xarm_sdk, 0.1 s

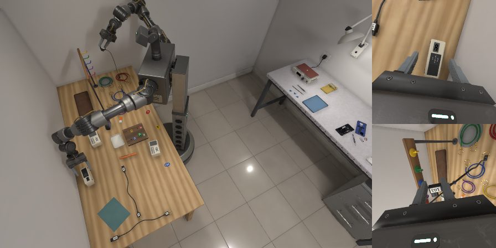R 531 -186 470, 58 34 -74, -55 -50 -66, 33. L 433 685 121, -33 38 -86, 76 65 0, 75. Base. Camera -282 1073 1450, 6 -55 -83, -99 -15 3
right.set_servo_cartesian([530.8, -186.2, 470.0, -138.2, -6.1, -53.2])
right.set_gripper_position(258)
left.set_servo_cartesian([433.1, 684.7, 121.0, -179.9, -30.3, 130.6])
left.set_gripper_position(583)
base.move(0.0, 0.0, 0.0)

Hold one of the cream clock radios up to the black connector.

right.set_servo_cartesian([530.7, -186.1, 470.1, -138.2, -6.1, -53.2])
right.set_gripper_position(1)
left.set_servo_cartesian([441.3, 683.4, 110.4, -179.9, -30.3, 130.6])
